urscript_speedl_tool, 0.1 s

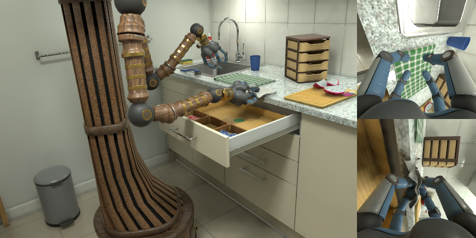R 373 486 1595, 84 17 52, 48 -70 -53, 10, tips 0 -17 175, 12 1 173, 2 13 173, -12 -2 173. L 233 399 2003, 49 82 30, 12 -40 91, 55, tips 0 37 179, 37 0 179, 0 -38 179, -38 0 179. Base. Camera 1413, -3 35 93, 100 8 0

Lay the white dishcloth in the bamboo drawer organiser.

speedl(in_tool([0.002, 0.005, -0.001, 0.03, -0.04, 0.00]), a=5) # right
rq_move(255) # right
set_thumb([0.000, 0.011, 0.003]) # right
set_index([0.000, 0.000, 0.000]) # right
set_middle([0.000, 0.000, 0.000]) # right
set_ring([0.000, 0.000, 0.000]) # right
speedl(in_tool([0.000, 0.000, 0.000, 0.00, 0.00, 0.00]), a=5) # left
rq_move(183) # left
set_thumb([0.000, 0.000, 0.000]) # left
set_index([0.000, 0.000, 0.000]) # left
set_middle([0.000, 0.000, 0.000]) # left
set_ring([0.000, 0.000, 0.000]) # left
set_base([0.000, 0.000, 0.00])
